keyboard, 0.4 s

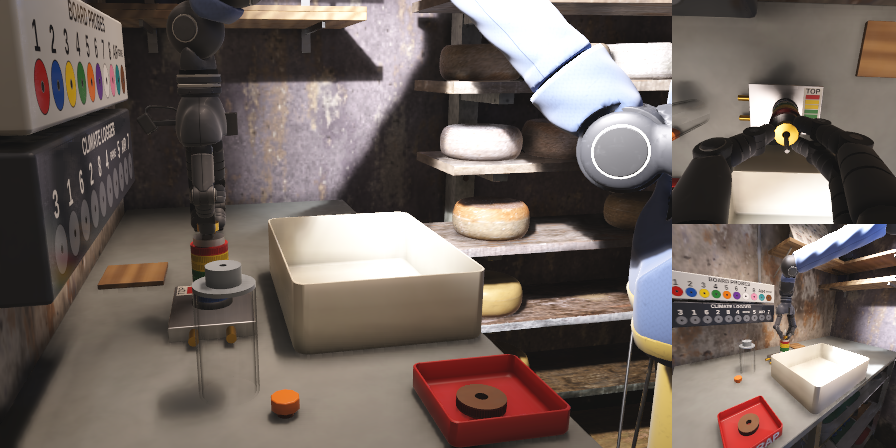R -188 209 866, 0 100 0, -16 0 99, 20, tips 0 -22 177, 15 21 178, -15 21 178. Base. Camera 1222, 0 24 97, 100 1 0

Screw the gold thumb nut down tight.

> a1 f1 e43 x16 thumb 0 2 -1 index 0 -1 0 middle 0 -1 0
